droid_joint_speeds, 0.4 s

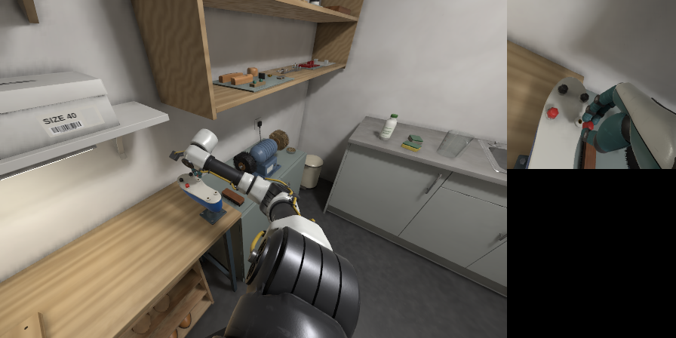R joints 18 55 96 36 -80 33, 483 -557 1054, 0 0 -100, 86 -50 0, 9, tips 14 35 124, 23 57 125, 6 61 125, -10 43 56, -22 42 51. Torso joints 417. Base. Camera 27 -88 1535, 31 -74 -60, -92 -39 0

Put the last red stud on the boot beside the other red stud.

[0.07, -0.01, -0.12, 0.01, 0.03, -0.09, 1.00, 0.000, -0.004, 0.001, 0.000, 0.000, 0.000, 0.000, 0.000, 0.000, 0.000, 0.000, 0.000, 0.000, 0.000, 0.000, 0.000, 0.000, 0.000, 0.000]
